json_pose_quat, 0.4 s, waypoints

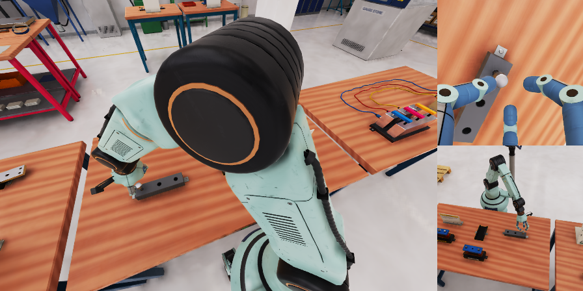R 391 393 126, 25 24 -94, 97 -4 25, 38, tips 0 -27 147, 23 13 146, -23 14 146. Base. Head -20 52. Camera 40 184 658, 58 -21 -78, -35 -94 0
{"arm": {"position": [0.391, 0.393, 0.126], "rotation": [0.002, 0.698, 0.694, 0.176], "gripper": 0.038, "thumb": [0.000, -0.027, 0.147], "index": [0.023, 0.013, 0.146], "middle": [-0.023, 0.014, 0.146]}, "base": [0.000, 0.000, 0.000], "head": [-0.352, 0.901]}

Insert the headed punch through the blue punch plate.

{"arm": {"position": [0.392, 0.394, 0.089], "rotation": [-0.002, 0.709, 0.704, 0.026], "thumb": [0.000, -0.028, 0.147], "index": [0.024, 0.014, 0.146], "middle": [-0.023, 0.013, 0.146]}}
